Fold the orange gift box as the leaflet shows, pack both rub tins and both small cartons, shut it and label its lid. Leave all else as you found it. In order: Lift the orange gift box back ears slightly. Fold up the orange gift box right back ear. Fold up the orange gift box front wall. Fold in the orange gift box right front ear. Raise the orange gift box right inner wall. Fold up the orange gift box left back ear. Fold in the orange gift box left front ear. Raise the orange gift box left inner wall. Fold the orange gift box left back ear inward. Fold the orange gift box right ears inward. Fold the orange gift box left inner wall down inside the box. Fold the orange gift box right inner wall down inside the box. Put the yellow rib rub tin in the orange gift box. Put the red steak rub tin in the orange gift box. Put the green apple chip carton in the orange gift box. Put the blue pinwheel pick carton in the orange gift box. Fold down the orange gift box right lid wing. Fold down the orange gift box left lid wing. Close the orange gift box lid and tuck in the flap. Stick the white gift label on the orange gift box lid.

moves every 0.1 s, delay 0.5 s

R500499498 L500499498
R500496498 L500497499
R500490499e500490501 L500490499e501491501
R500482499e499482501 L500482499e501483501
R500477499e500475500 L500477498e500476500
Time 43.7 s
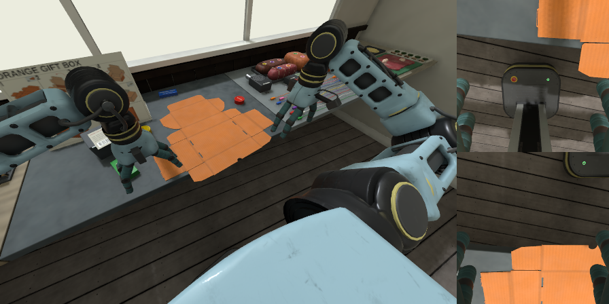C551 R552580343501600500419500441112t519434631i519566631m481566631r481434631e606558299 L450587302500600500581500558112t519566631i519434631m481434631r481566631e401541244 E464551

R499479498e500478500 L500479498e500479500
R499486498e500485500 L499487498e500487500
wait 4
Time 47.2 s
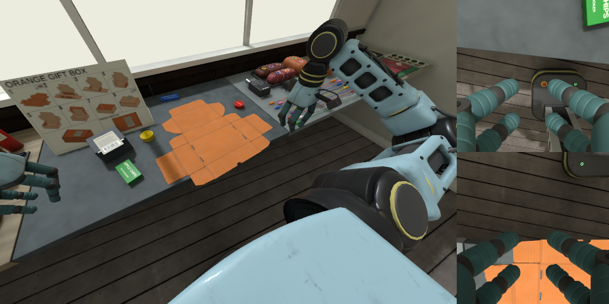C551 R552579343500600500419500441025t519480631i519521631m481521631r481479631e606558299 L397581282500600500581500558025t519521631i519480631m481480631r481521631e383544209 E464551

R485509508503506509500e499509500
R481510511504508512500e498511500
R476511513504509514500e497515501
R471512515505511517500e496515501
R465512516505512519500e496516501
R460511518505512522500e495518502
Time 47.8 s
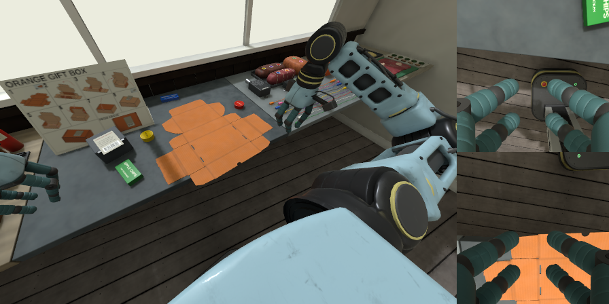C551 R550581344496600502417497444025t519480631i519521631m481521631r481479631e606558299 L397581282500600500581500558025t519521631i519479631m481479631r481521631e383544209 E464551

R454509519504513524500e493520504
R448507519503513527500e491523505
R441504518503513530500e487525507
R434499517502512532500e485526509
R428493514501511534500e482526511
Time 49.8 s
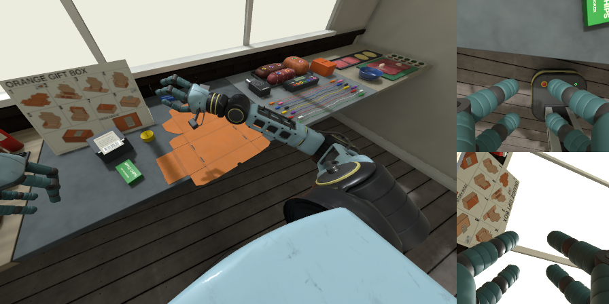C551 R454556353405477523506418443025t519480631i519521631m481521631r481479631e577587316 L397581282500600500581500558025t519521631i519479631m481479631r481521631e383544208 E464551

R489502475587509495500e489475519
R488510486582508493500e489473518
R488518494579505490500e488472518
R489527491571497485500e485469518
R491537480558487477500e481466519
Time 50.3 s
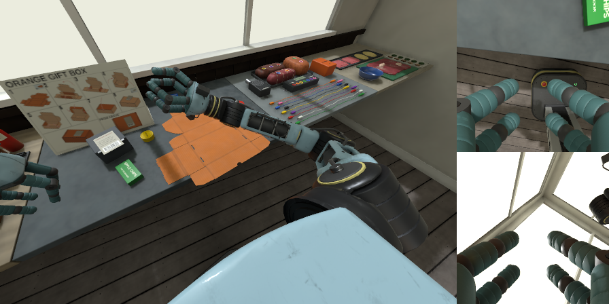C551 R456545337413454485493542409025t519480631i519521631m481521631r481479631e575584319 L397581282500600500581500558025t519521631i519479631m481479631r481521631e383544208 E464551

R497546470544480469500e479464518
R506551470533479462500e476462517
R516550479528482459500e477462514
R525546492526487458500e478463511
R531540506525492459500e482462508
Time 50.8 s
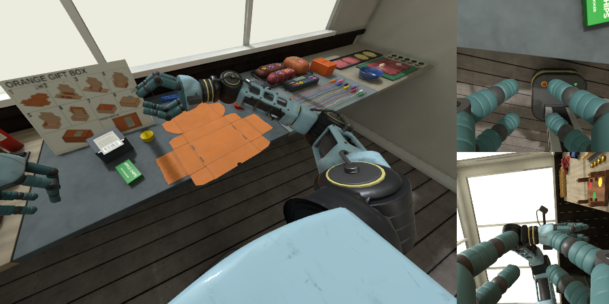C551 R450554329409505458503600505025t519480631i519521631m481521631r481479631e570571327 L397581281500600500581500558025t519521631i519479631m481479631r481521631e383544208 E464551

R535532516525496461500e484463505 Le500500501
R537524524524500464500e487465503
R537515528523503467500e489466501
R536508530522505470500e489470500
R535502529520506474500e491473499
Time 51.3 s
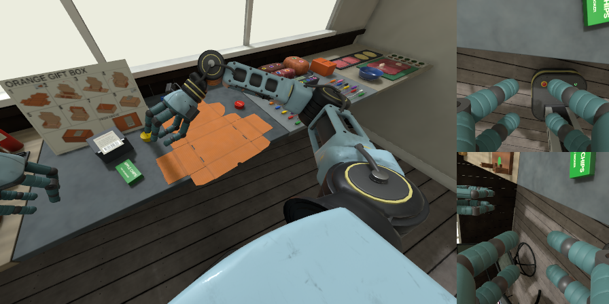C551 R457575322441567454546574548025t519480631i519521631m481521631r481479631e562556332 L397581281500600500581500558025t519521631i519479631m481479631r481521631e383544208 E464551

R532497527518506477500e493476498
R527494523515506482500e494481498
R523494519512506485500e495484498
R517494514509505489500e496487498
R511496509506503493500
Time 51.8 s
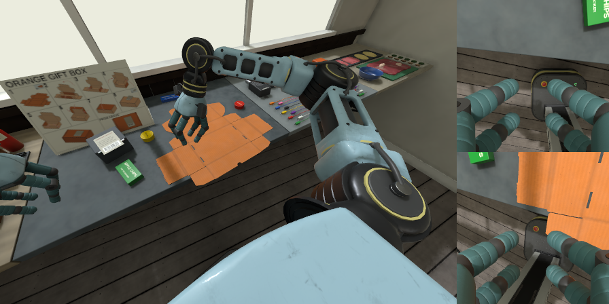C551 R471583333476595479571532562025t519480631i519521631m481521631r481479631e559545333 L397581281500600500581500558025t519521631i519479631m481479631r481521631e383544208 E464551

R506497504
hold
hold
hold
B500499500
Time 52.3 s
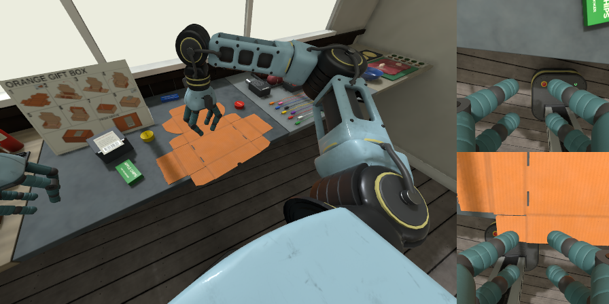C551 R482581343499600499581502559025t519480631i519521631m481521631r481479631e558537332 L397581281500600500581500558025t519521631i519479631m481479631r481521631e383544208 E464551

B501492500
B501481500
R503500500500500500500 B502469500
B503458499
B504448499
B505441499
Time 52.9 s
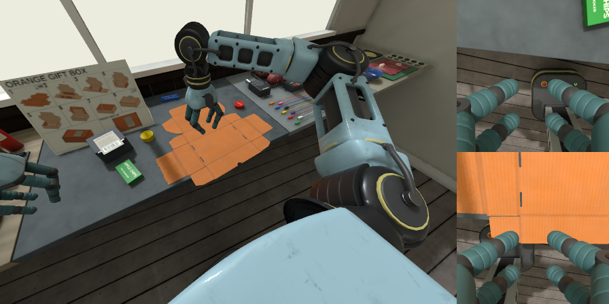C551 R483581343500600500581500559025t519480631i519521631m481521631r481479631e558536332 L398581282500600500581500558025t519521631i519479631m481479631r481521631e384544209 E464551

B505436499
B505434499
B505433500
B505435500
B504439499
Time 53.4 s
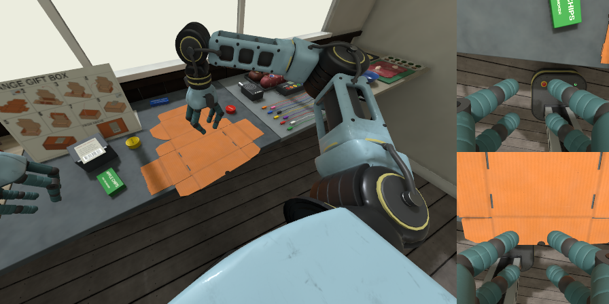C551 R483581343500600500581500559025t519480631i519521631m481521631r481479631e556536330 L398581282500600500581500558025t519521631i519479631m481479631r481521631e381544207 E464551

B504446499
B503455499
R498499497 B503465500
B501477500
B501489500
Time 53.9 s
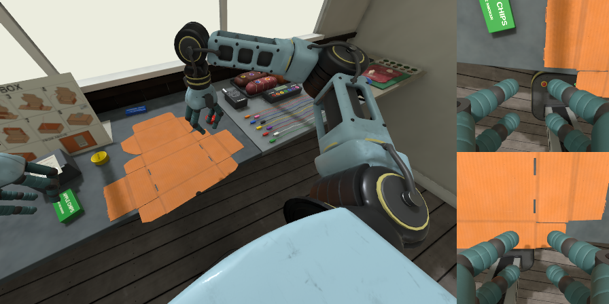C551 R483581343500600500581500559025t519480631i519521631m481521631r481479631e555536329 L397581281500600500581500558025t519521631i519479631m481479631r481521631e380544206 E464551

L499500497
hold
hold
hold
hold
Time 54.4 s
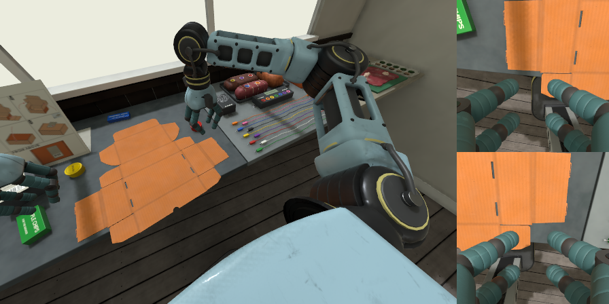C551 R482581342500600499581501559025t519480631i519521631m481521631r481479631e556536330 L397581281500600500581500558025t519521631i519479631m481479631r481521631e381544207 E464551

E505499
E526495
E559489
E593483
E617479
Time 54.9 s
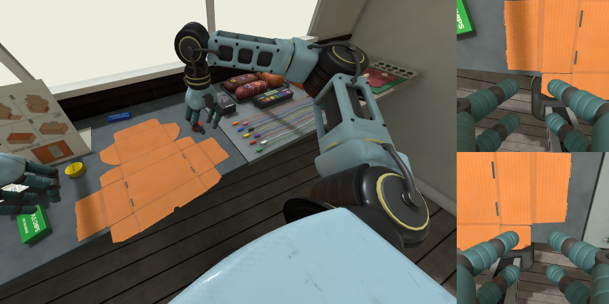C551 R483581343500600500581500559025t519480631i519521631m481521631r481479631e558536332 L398581281500600500581500558025t519521631i519479631m481479631r481521631e383544208 E464551

E624478
E612480
E582485
hold
hold
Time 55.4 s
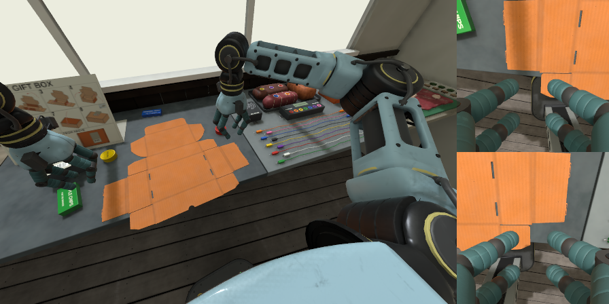C548 R511582343500600500593500538025t519480631i519521631m481521631r481479631e581537315 L413582304500600500593500537025t519521631i519479631m481479631r481521631e382545236 E478548

hold
hold
hold
hold
hold
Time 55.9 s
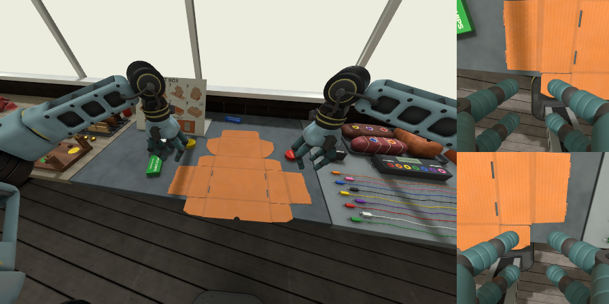C543 R562584325500600500600500491025t519480631i519521631m481521631r481479631e612539268 L457584334500600500600500491025t519521631i519479631m481479631r481521631e399547288 E505543

R500505508500500503500 L502505508500500497500
R501511520501500506500 L505511519500500494500
R501520536501500510500 L509520535499500490500
R502526549502500514500 L512527547499500486500
R502531556502500516500 L514531555498500484500
R503533559503500517500 L514533558499500483500
R503535557503500517500 L514534557499500483500
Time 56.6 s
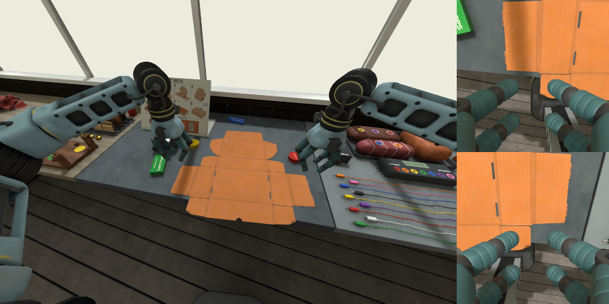C543 R563585326498600500599502490025t519480631i519521631m481521631r481479631e612539267 L459585336501600500599499490025t519521631i519479631m481479631r481521631e400547290 E506543

R503537554503501517500 L512537553500499483500
R503545545503501517500 L509545544500499483500
R503551535503501517500 L505551534500499483500
R503550523503500515500 L502550523501499485500
R503542513503500511500 L500541514501499488500
